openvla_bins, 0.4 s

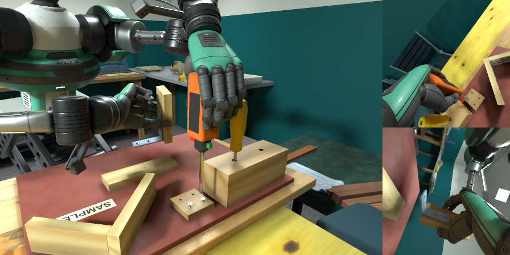R -69 -23 570, 83 14 55, -42 -50 76, 43, tips 14 18 124, 24 76 125, 6 77 125, -10 43 56, -22 42 51. L 19 -19 414, -1 94 35, -24 -34 91, 32, tips 30 -27 123, 18 -77 125, 4 -71 125, -12 -65 120, -28 -71 109. Base. Camera 312, 0 -94 -33

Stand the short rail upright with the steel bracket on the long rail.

130 144 139 95 98 108 75 128 128 128 128 128 128 128 128 128 128 128 128 128 128 128 128 128 128 128 128 128 45 128 128 129 128 128 128 128 128 128 128 127 129 128 128 128 128 128 128
